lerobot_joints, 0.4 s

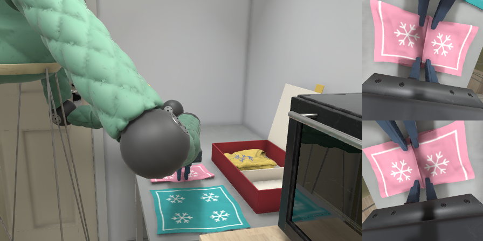R joints 33 41 -76 110 46 -66 -19, 533 -72 16, 3 26 -96, 100 -9 0, 16. L joints 3 16 -34 107 30 -90 -57, 534 22 17, -2 -29 -96, -100 9 0, 14. Torso joints 938. Base. Camera 199 -1071 506, 30 92 -26, 95 -31 1
{"right_j1.pos": 32.6, "right_j2.pos": 40.6, "right_j3.pos": -75.7, "right_j4.pos": 109.6, "right_j5.pos": 46.3, "right_j6.pos": -66.2, "right_j7.pos": -18.7, "right_grip.pos": 14, "left_j1.pos": 3.2, "left_j2.pos": 16.5, "left_j3.pos": -33.7, "left_j4.pos": 107.1, "left_j5.pos": 29.9, "left_j6.pos": -90.4, "left_j7.pos": -56.9, "left_grip.pos": 13, "t1.pos": 938.3, "forward.pos": 0.0, "left.pos": 0.0, "turn_left.pos": 0.0}

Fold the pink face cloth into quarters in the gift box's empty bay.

{"right_j1.pos": 32.5, "right_j2.pos": 40.5, "right_j3.pos": -75.8, "right_j4.pos": 109.5, "right_j5.pos": 45.9, "right_j6.pos": -66.4, "right_j7.pos": -18.5, "right_grip.pos": 9, "left_j1.pos": 3.1, "left_j2.pos": 16.5, "left_j3.pos": -33.8, "left_j4.pos": 106.9, "left_j5.pos": 29.9, "left_j6.pos": -90.2, "left_j7.pos": -57.0, "left_grip.pos": 8, "t1.pos": 937.8, "forward.pos": 0.0, "left.pos": 0.1, "turn_left.pos": 0.0}
